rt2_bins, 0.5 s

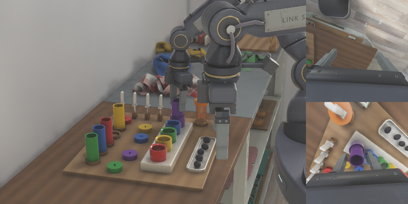R 462 -297 116, 4 3 -100, -47 88 0, 56. L 361 381 325, 0 0 -100, 0 100 0, 110. Base. Camera 415 1267 758, 8 -92 -37, -100 -7 -2

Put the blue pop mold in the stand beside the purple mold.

0 169 154 160 130 124 128 126 128 128 128 128 128 128 0 128 128 128
